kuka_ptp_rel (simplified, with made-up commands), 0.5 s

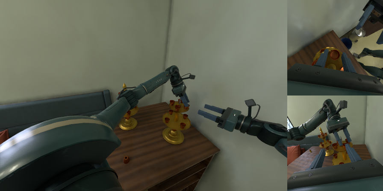R joints 73 9 -74 61 -31 40 -81, 564 160 343, 3 100 -7, 100 -3 0, 65. L joints 76 40 -50 60 -88 91 -52, 614 268 312, 19 -52 -84, -93 -36 1, 43. Torso joints 441. Base. Head 49 27. Camera 90 69 618, 59 67 -46, 75 -66 0

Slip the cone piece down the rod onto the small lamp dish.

L: PTP_REL {A1 -4.05, A2 10.22, A3 4.76, A4 18.55, A5 7.18, A6 1.97, A7 7.17}
L: GRIP(56.0)
